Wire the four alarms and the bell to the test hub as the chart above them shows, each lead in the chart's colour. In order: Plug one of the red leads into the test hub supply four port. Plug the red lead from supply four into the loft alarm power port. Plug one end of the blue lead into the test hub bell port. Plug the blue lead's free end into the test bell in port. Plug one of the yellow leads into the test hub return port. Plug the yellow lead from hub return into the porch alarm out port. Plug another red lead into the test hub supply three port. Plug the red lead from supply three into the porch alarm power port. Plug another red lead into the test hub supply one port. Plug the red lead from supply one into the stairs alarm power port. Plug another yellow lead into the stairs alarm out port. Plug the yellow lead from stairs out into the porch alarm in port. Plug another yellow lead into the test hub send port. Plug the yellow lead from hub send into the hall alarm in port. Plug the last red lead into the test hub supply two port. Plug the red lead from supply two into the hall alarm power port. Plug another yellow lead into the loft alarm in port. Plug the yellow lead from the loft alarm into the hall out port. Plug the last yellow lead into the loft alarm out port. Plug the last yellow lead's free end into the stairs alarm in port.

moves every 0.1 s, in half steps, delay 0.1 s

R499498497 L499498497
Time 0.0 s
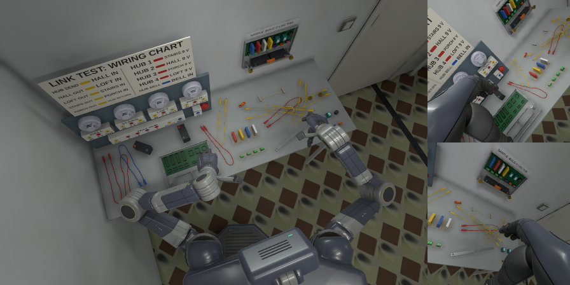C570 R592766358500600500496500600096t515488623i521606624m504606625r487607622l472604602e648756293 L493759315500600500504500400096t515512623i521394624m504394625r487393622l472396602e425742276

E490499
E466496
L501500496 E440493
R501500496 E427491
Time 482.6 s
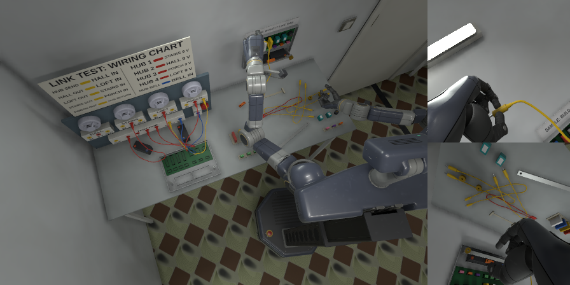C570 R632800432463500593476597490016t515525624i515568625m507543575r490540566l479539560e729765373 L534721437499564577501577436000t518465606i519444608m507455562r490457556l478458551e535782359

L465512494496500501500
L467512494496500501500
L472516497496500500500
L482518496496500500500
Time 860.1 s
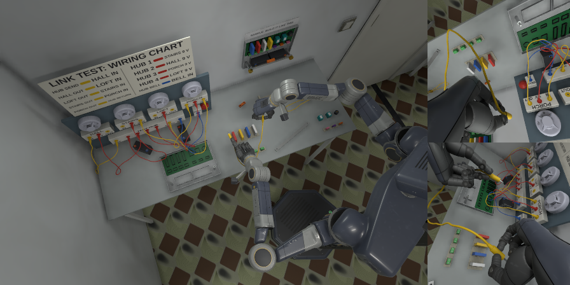C570 R549791386517599500401517498000t520535606i519555608m507545563r490543556l478542551e642755401 L513789356448500586478403487000t514464625i516447626m507456568r490459560l479460554e538757234

B517553476
B517557475
B518560473
B519561471
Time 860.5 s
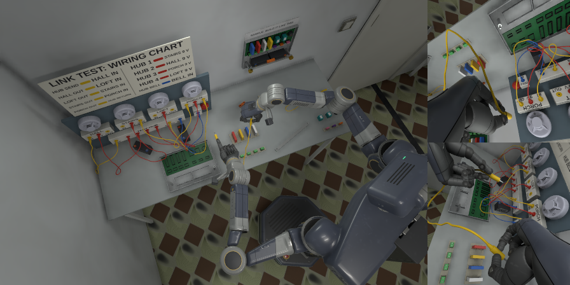C570 R534791382517599499402517506000t520535606i519555608m507545563r490543556l478542551e629755390 L497789355455500589477403489000t514464625i516447626m507456568r490459560l479460554e513757232

B520562471
B520564471
B520565471
L503498500 B520565470
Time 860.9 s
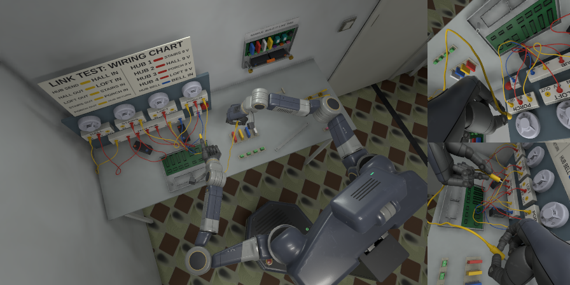C570 R518791379517599498403517515000t520535606i519555608m507545563r490543556l478542551e612755379 L478789355463500593476403491000t514464625i516447626m507456568r490459560l479460554e483757231

Rt500512495 B520564470
B520562471
B519561473
B518559474
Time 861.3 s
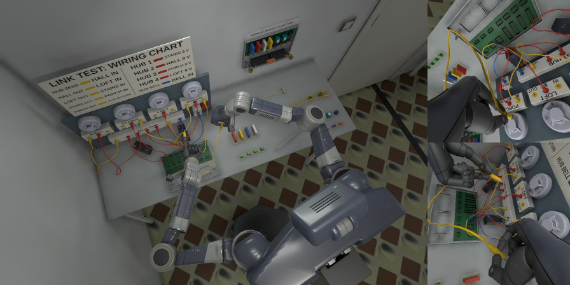C570 R498791377517599496405517524000t520535606i519555608m507545563r490543556l478542551e591755366 L456789357473500596475403493000t514464625i516447626m507456568r490459560l479460554e445757234

B517556474
B517552476
B515549478
B514545479
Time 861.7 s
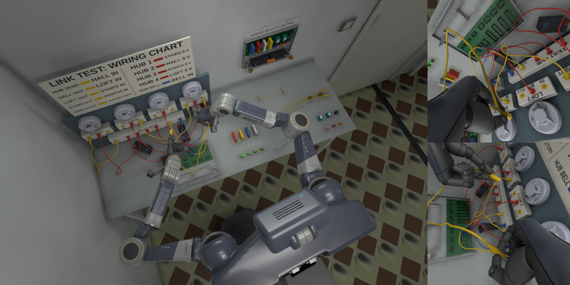C570 R485791377516599495406517531000t520535606i519555608m507545563r490543556l478542551e579755361 L442789360479500598475403495000t514464625i516447626m507456568r490459560l479460554e426757238

B512540481
B511535484
B509530487
B507525489
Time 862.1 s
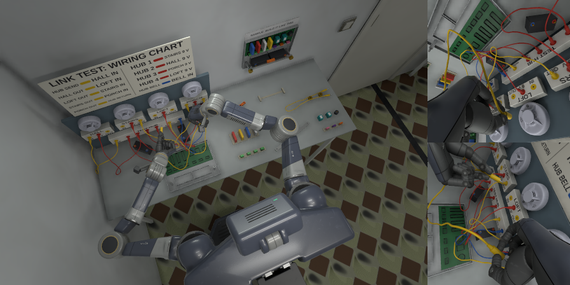C570 R475791378516599494408517536000t520535606i519555608m507545563r490543556l478542551e567755356 L431789363485500599474403496000t514464625i516447626m507456568r490459560l479460554e407757242

B505519491
B504513494
B502507497
hold
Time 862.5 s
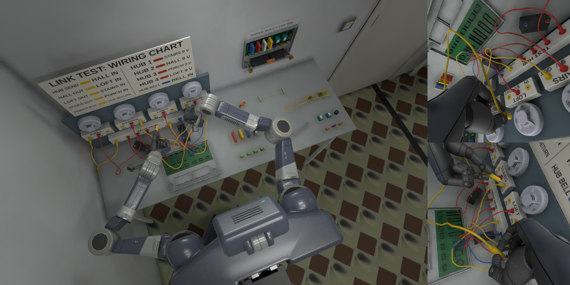C570 R470791378516599494409517538000t520535606i519555608m507545563r490543556l478542551e561755354 L426789365487500599474403497000t514464625i516447626m507456568r490459560l479460554e397757245

hold
hold
hold
hold
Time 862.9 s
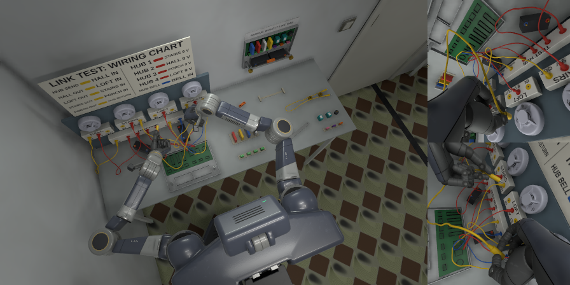C570 R471791378516599493409517538000t520535606i519555608m507545563r490543556l478542551e560755354 L427789365487500599475403497000t514464625i516447626m507456568r490459560l479460554e398757245

hold
hold
hold
hold
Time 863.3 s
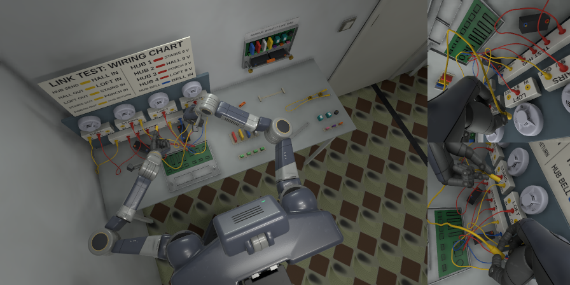C570 R471791378516599494409517538000t520535606i519555608m507545563r490543556l478542551e560755354 L426789365487500599474403497000t514464625i516447626m507456568r490459560l479460554e398757245

hold
R503512499500494500500 L505516498502492501500
R503528499500488500500 L509538499502484501500
R502548496500482500500 L513564501504474502500
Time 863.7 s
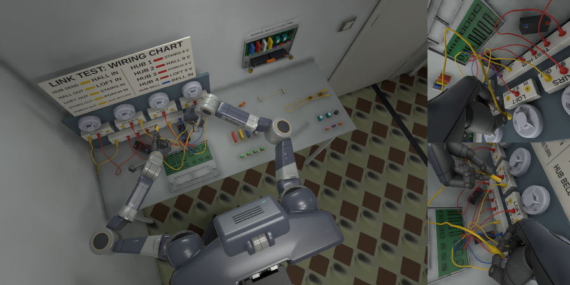C570 R471794378516599494407517534000t520535606i519555608m507545563r490543556l478542551e560757354 L427793365481500598475403495000t514464625i516447626m507456568r490459560l479460554e398762246

R503564497500474500500 L516582502506464502500
R503574499500470500500 L515586511506462500500
R503578497499468502500e498540495 L509582519506466500500t501491497i501509497
R503564497499474502500e496534494 L499562534506476502500t501492498i501508498
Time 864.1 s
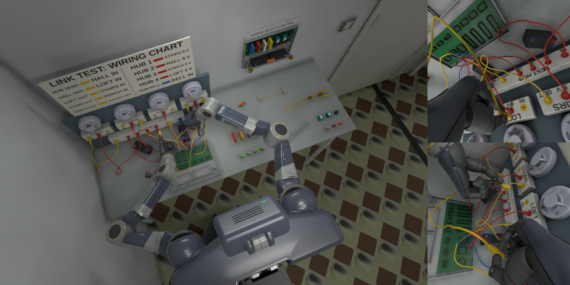C570 R471810378517599497402517513000t520535606i519555608m507545563r490543556l478542551e560766353 L428811367457495590478404485000t514464625i516447626m507456568r490459560l479460554e406786255

R505542498500482500500e493524495 L488534551502486501500t501491497i501509497
R502520496t499512494 L479518561t501492498i501508497
R502506496 L477512562500500500500i501508497
L481506551t502490497i502508497
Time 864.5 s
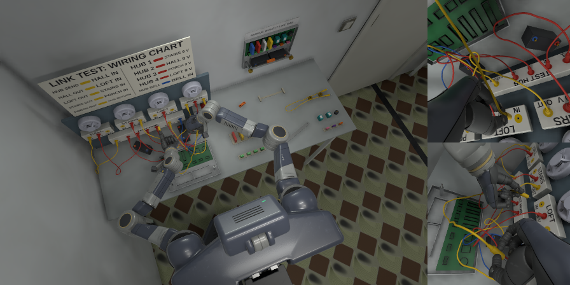C570 R471816378517599499402517505000t519535606i519555608m507545563r490543556l478542551e560770352 L424817379451494587480404482000t514465625i517449625m507456568r490459560l479460554e410789263

L488502534t502487497i502510497m500500499r500499499
L495498517m500499498r500499498l500499499
Lt501489498i500507498
Lm500500501r499500500
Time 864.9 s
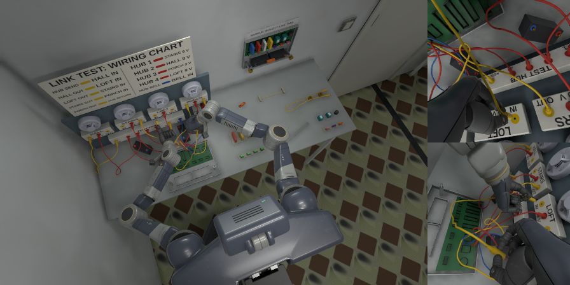C570 R471816378517599499402517505000t518535606i519555608m507545563r490543556l478542551e560770352 L421818385451494587480404482000t514465626i517448626m507456566r490458559l478459553e411787269

Ll500500501
R501498498500498500500 Lt502490497
hold
hold
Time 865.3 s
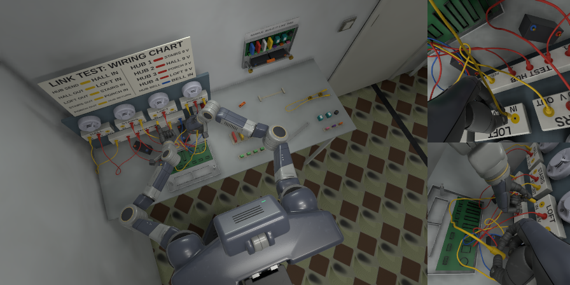C570 R471816378517598499402517504000t518535606i519555608m507545563r490543556l478542551e560770352 L421818385452494587480404482000t514465626i517448626m507456568r489458560l478459554e411787269

hold
hold
hold
L499500502502500501500
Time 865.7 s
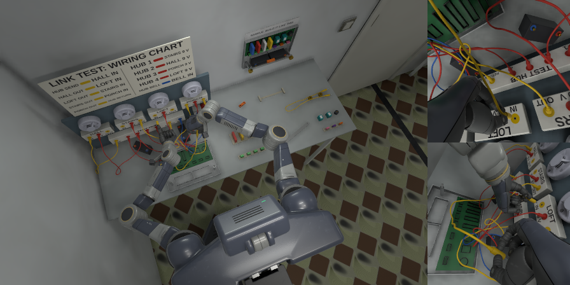C570 R471816378517598499402517504000t517535606i519555608m507545563r490543556l478542551e560770352 L421818385452494587480404482000t514465626i517449626m507456568r489458560l478459554e411787269

L497500507
L495500513504498502500
L493500517
L496500516504500502500
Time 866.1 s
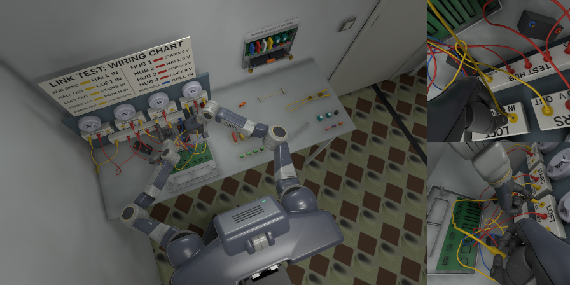C570 R471816378517598499402517504000t517535606i519555608m507545563r490543556l478542551e560770352 L420818388451492587480404480000t514465626i517449626m507456568r489458560l478459554e412787271

L497498514
Rt502512494 L496498509
L497496507
L500498506
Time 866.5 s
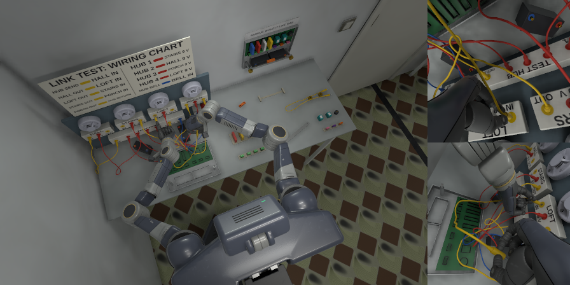C570 R471816378517598499402517504000t518535606i519555608m507545563r490543556l478542551e560770352 L419818391451491587481404479000t514465626i517449626m507456568r489458560l478459554e413787272

L500500504
hold
L500498500
hold
Lt502488497i502509497
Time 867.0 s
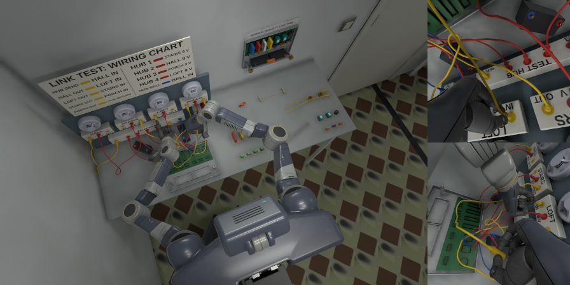C570 R471816378517598499402517504000t518535606i519555608m507545563r490543556l478542551e560770352 L419818392451491587481404479000t514465626i517449625m507456568r489458560l478459554e413787273

Lt502487496i502510496m500500499l501500499
L498498504t502486496i502511496m500500498r500500498l501500498
L497498507m500500497r500499498
L495498511t502484496i501510496r500499498
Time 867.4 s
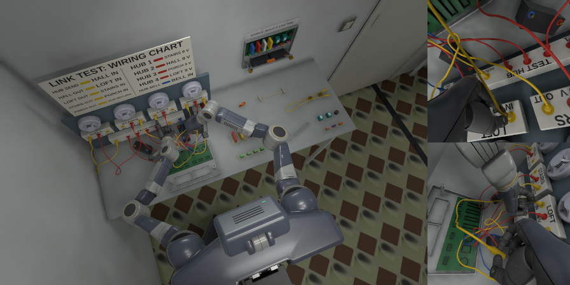C570 R471816378517598499402517504000t518535606i519555608m507545563r490543556l478542551e560770352 L419818392451491587481404479000t514466626i517450625m507456566r490458558l478459553e413787274

L494498515m500499498
L495498517
L492496518
L489496521
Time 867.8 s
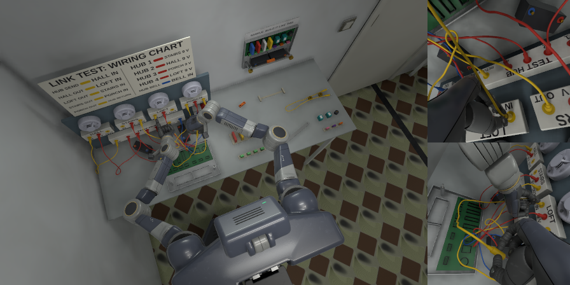C570 R471816377517599499402517504000t518535606i519556608m507545563r490543556l478542551e560770352 L418818394451491587481404479000t512468626i517454624m507455564r490458557l479459552e414786275

L486496522
hold
hold
hold
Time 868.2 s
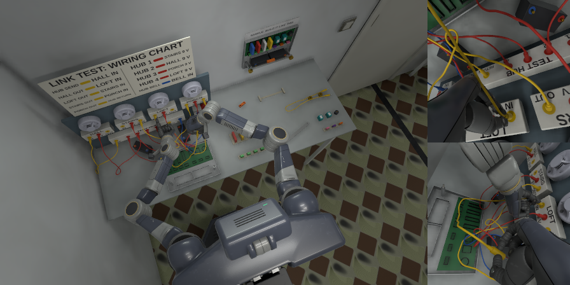C570 R471816377517599499402517504000t518535606i519556608m507545563r490543556l478542551e559770352 L419818394451491587481404479000t512468626i518455623m507455564r490458557l479459552e415786276

hold
hold
L486496518
L489496511m500501501
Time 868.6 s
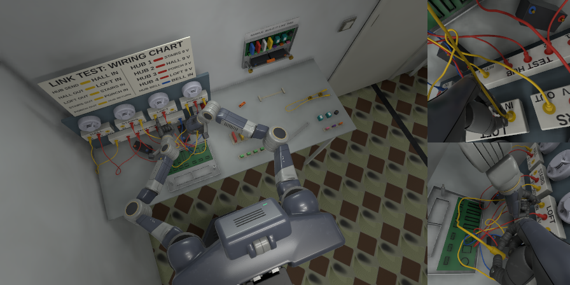C570 R471816377517599499402517504000t518535606i519556608m507545563r490543556l478542551e559770352 L419818394451491587481404479000t512468626i518455623m507455564r490458557l479459552e415786276

L491498505
L495498502
L496496500
L496496500
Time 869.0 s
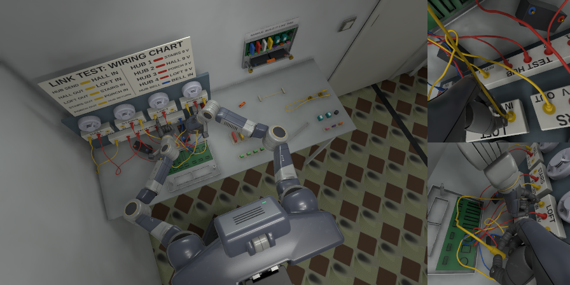C570 R471816378517598499402517504000t518535606i519556608m507545563r490543556l478542551e559770352 L419818394451491587481404479000t512468626i518455624m507456565r490458557l479459552e414787275

hold
hold
L497498497
L497498492
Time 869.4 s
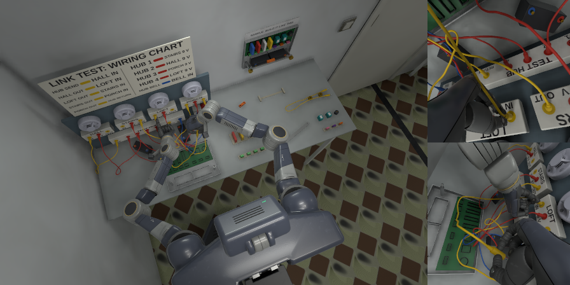C570 R471816378517598499402517504000t518535606i519556608m507545563r490543556l478542551e560770352 L418818393451491587481404479000t511466626i517454624m507456565r490458557l479459552e414787274

L499498493
Li501507497m500499499l500499499
L497496497
L494496500i501505498
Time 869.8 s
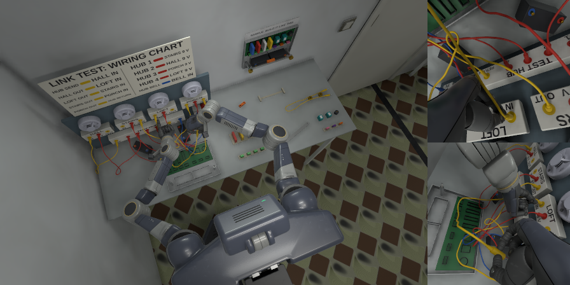C570 R471816378517598499402517504000t518535606i519556608m507545563r490543556l478542551e560770352 L419818393451491587481404479000t510459624i518455623m507455564r490457557l478458552e414787274

L493494506
L491494511t506492498m500500501l501501501
L488494514
L485492515
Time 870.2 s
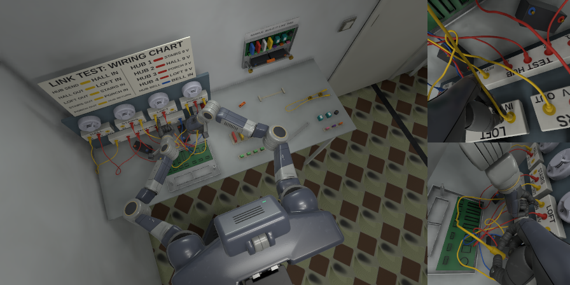C570 R471816378517599499402517504000t518535606i519556608m507545563r490543556l478542551e560770352 L418819394451491587480404480000t508459624i518456623m507455564r490457557l478459552e414786275

L484492517
Rt503512494 L483490519
R499502502
L482488517
